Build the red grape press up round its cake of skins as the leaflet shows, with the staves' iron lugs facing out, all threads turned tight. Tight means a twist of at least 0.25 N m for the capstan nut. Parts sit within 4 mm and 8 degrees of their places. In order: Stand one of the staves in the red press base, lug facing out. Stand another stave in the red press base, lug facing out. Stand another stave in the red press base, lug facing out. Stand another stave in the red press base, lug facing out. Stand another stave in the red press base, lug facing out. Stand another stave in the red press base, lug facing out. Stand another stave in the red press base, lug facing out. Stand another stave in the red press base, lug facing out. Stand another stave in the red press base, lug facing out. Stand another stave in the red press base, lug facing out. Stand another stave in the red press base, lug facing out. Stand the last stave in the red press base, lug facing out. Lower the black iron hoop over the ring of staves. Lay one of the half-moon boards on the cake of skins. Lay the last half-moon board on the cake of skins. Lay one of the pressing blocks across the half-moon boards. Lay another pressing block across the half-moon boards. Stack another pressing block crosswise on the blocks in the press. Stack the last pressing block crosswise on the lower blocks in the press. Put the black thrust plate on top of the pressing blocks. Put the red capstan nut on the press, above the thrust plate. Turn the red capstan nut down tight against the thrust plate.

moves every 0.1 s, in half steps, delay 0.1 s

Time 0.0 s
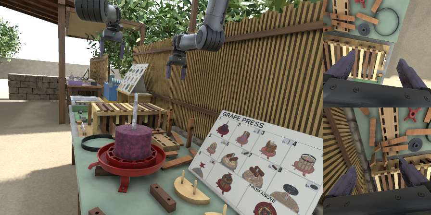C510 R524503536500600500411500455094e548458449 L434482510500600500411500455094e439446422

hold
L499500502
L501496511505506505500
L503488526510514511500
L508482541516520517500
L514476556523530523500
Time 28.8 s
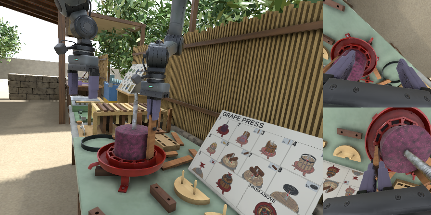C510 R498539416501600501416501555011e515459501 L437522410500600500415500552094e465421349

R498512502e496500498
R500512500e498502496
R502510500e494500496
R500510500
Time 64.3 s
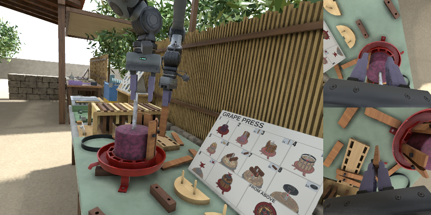C510 R511534468496600498448496414011e523438549 L489518390500600500400500505040e502434318

R488498397496560502500
R473508406496554502500e499548412
R463516431496538500500e511532429
R463518461
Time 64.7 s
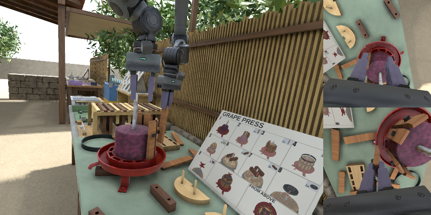C510 R509534445494600498415494448011e525451529 L489518390500600500400500505040e502434318

R475514486
R490506497
R498500500500500500500
hold
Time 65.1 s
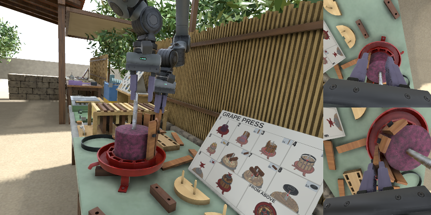C510 R503537439494600497411493454011e527453523 L489518390500600500400500505040e502434318

R500500500
R498502498
R494502496502500498500
R490502497504500496500
R490502497504500494500
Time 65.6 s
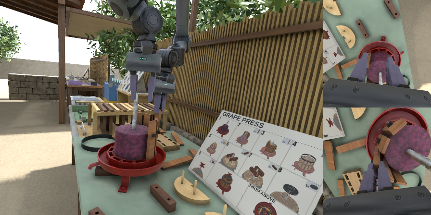C510 R502537439495600498411494454011e528454522 L489518390500600500400500505040e502434318

R492500497502500494500
R492500497502502496500
R490502497504502496500
R492504497
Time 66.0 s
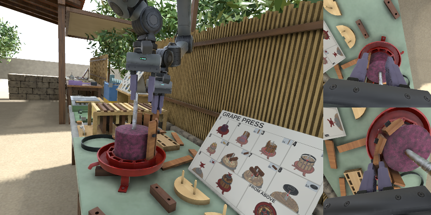C510 R500537438499600500411499455011e531454518 L489518390500600500400500505040e502434318

R498508500
R500510502
R500510500
R500512500
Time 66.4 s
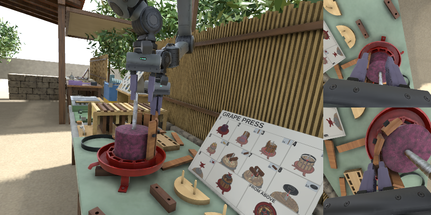C510 R499539438501600501411501455011e532455516 L489518390500600500400500505040e502434318

R498512500
R498510500
R500510500
R500510500
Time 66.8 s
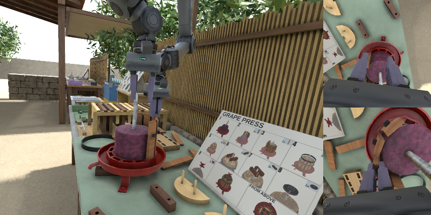C510 R499541438501600501411501455011e532455515 L489518390500600500400500505040e502434318

R500510502
R500510500
R500512500
R498512500
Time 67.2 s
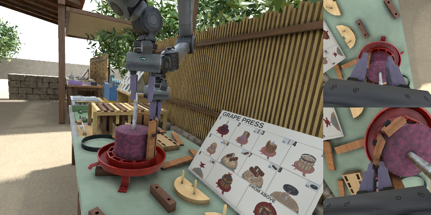C510 R499544438501600501411501455011e533455514 L489518390500600500400500505040e502434318

R498508500
R500500500
hold
R500500502
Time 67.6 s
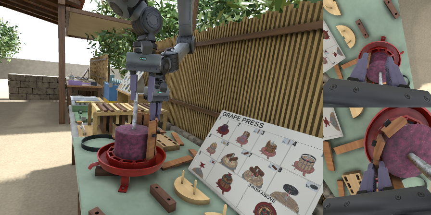C510 R499545438501600501411501455011e532455514 L489518390500600500400500505040e502434318

hold
hold
hold
R498500500500500500540
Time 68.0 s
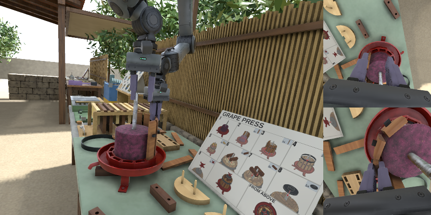C510 R499545438500600501411501455011e533455514 L489518390500600500400500505040e502434318

R498500500500500500540
R500500500500500500540
R500500500500500500540
R500500500500500500540
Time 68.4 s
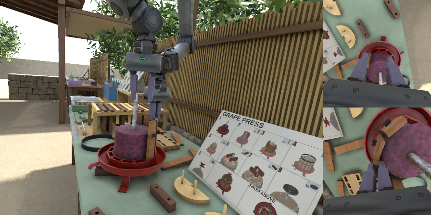C510 R499545438501600500411501455011e533455513 L489518390500600500400500505040e502434318

R500500500502500500533
hold
R500500500500500500500
R500490500
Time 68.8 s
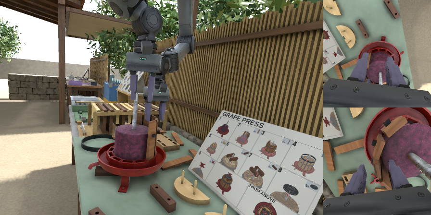C510 R499545438501600501411501455051e533455513 L489518390500600500400500505040e502434318

R500468500500498500500
R508456505500484500500
R530464520500452500500
R553484534500426500500
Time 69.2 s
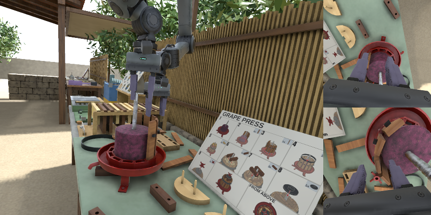C510 R500539438501600501413501450052e532455517 L489518390500600500400500505040e502434318

R568508543498416498500
R572524547498412498500
R572526545500412500500e439484545
R568526543500414500500e430486532
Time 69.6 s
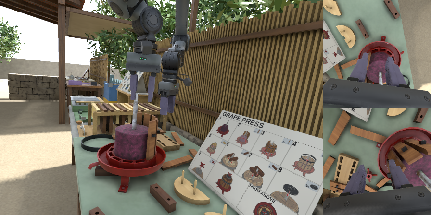C510 R514539447501600501458501409052e525450530 L489518390500600500400500505040e502434318

R565528541500414498500e435490517
R565532539500414498500e438494503
R563536539500414498500e441500491
R561540537500414498500e448504478
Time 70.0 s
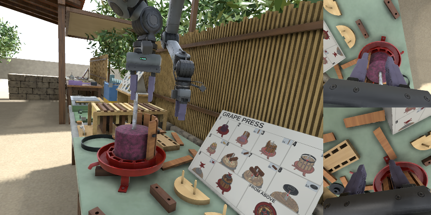C510 R529545456500600501524501403052e509448534 L489518390500600500400500505040e502434318

R557546534500414498500e455510465
R555554532500414498500e462514455
R551562532500414498500e474518444
R548570530500414498500e493520440
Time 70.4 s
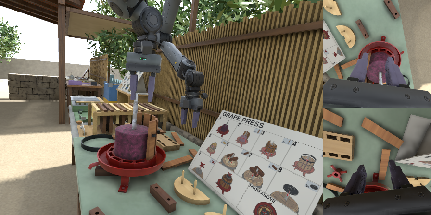C510 R541556464500600501579500439052e498451526 L489518390500600500400500505040e502434318

R548578530500414498500e526522450
R546574528500422498500e547520464
R536556521500444498500e544516476
R519534513500468500500e531510484
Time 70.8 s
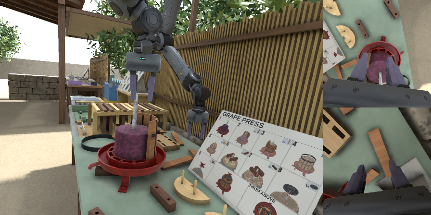C510 R552573471501600501600499500052e503455515 L489518390500600500400500505040e502434318

R508514505
R504504502500498500500
R500500500
hold
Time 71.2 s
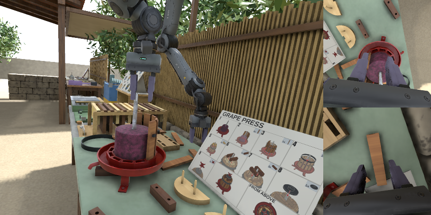C510 R555577473500600501599500514052e507456512 L489518390500600500400500505040e502434318

R500502496
R501512488e518504497
R503524482e533506487
R503540482498500500500
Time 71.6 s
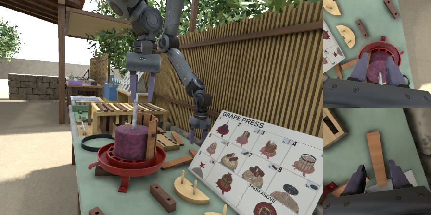C510 R555579471500600501599500514052e508457512 L489518390500600500400500505040e502434318

R501552486
R501558492
R502552498500502500500
R500538500
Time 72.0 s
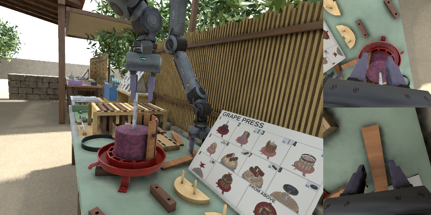C510 R555589469500600500599500514052e518459502 L489518390500600500400500505040e502434318

R498522502
R500510502
hold
hold
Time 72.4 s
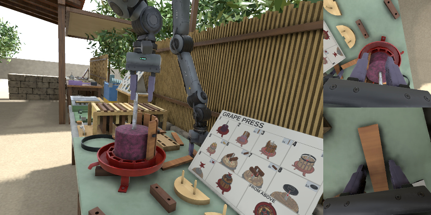C510 R555595469500600500599500513052e524459495 L489518390500600500400500505040e502434318

hold
R498500500500500500460
R500500500500500500460
R500500500500500500460
hold
R500500500500500500460
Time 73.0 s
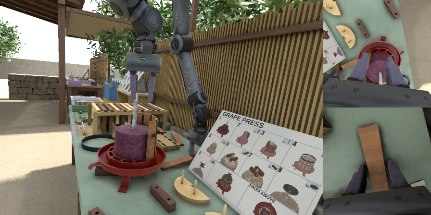C510 R555595469500600500599500513041e524459495 L489518390500600500400500505040e502434318

R500500500500500500466
hold
hold
R500492500 L494498506502506500500
R500470500 L484492525506518502500
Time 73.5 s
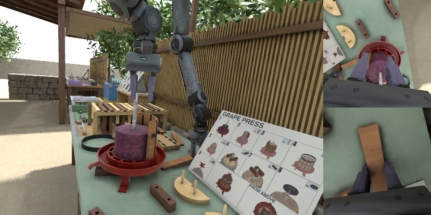C510 R555595469500600500599500513033e524459495 L489518390500600500400500506040e502434318

R492448501498500500500 L470486547510536503500
R480428498490500499500e435488589 L461480563516554505500
R463418489484500497500 L453478572519566509500
R440422481480500498500 L453478572521572512500
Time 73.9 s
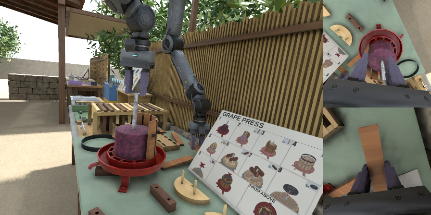C510 R552582468501600495599500513033e514458509 L482515401499599510407495538040e497434321

R422432476476500498500 L453476572521572516500
R416438474474500496500e439460571 L455476570520572521500
R412440477472500496500e451458568 L453476572520572523500
R412440475470500496500 L452476574520572525500
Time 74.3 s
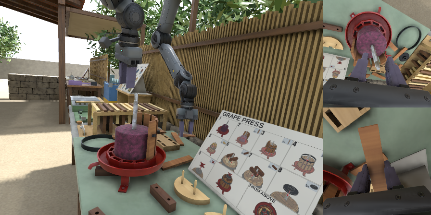C510 R536567463504597477599499513033e498451526 L471509417496596527443476578040e489432325

R410440475470500496500 L453476572518564525500
R410442481470500496500 L464480557514546519500
R411444489470500496500 L477488536509528513500
R412448501470500496500e461446543 L489494517
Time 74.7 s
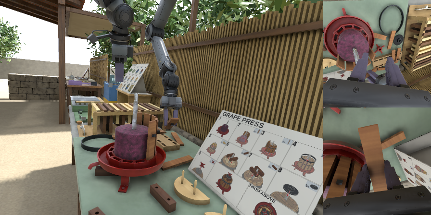C510 R518555458506591458599500513033e488440538 L463505430495592539482461590040e482430330

R411454513469500494500 L498500504500504502500
R408460523469500494500 L500500500
R405466519470500496500
R404468501472500496500
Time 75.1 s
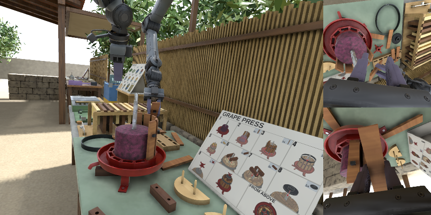C510 R495543461509577436599500513033e481429547 L462504432495591541489459591040e481429331

R404466477472500496500e471486492
R410466455474500496500e468498478
R417470438476500496500e471510468
R430476425476500496500e475522458
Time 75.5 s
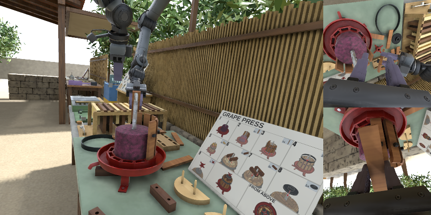C510 R474536455511561422599499514033e475425546 L462504432495591541488459591040e481429331

R440482426478502498500
R452490452486502499500
R462496481492500499500
R480498496
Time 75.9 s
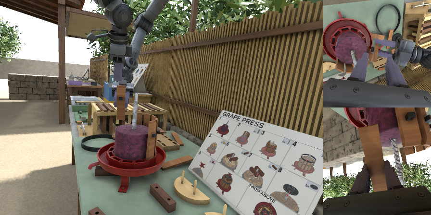C510 R463533442512550414599499513033e471430538 L462504432495591540488459591040e481429331

hold
hold
R500500502
hold
hold
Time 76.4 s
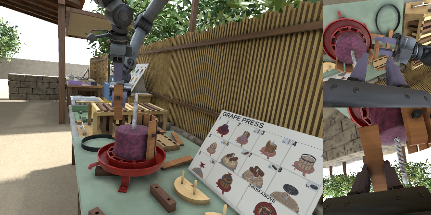C510 R460533442512549414599499513033e470430537 L462504432495591541488459591040e481429331

L500510502
L498522504
L499536510
L497546518500498498500
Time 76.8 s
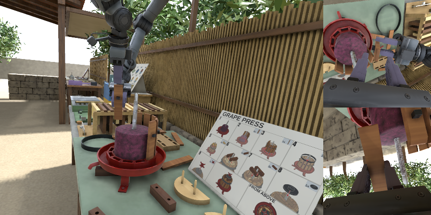C510 R460533442512549414599499513033e470430537 L462507433495591540488459591040e482430332

L497542518
L499530514
L500518506
hold
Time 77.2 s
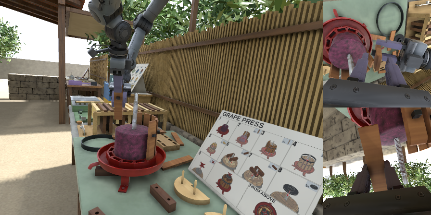C510 R460533442512549414599499513033e470430537 L461516436495591540487459591040e482434337

hold
L498498500502500500460
hold
L500500500
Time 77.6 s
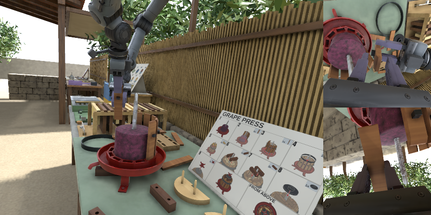C510 R460533442512549414599499513033e470430537 L461516437495591541487459590040e483434337

hold
hold
hold
hold
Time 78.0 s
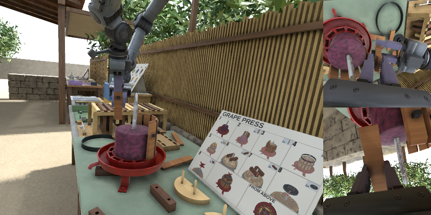C510 R460533442512549414599499513033e470430537 L461516437495591541487459590012e483434337

hold
hold
hold
R500500500500500500520
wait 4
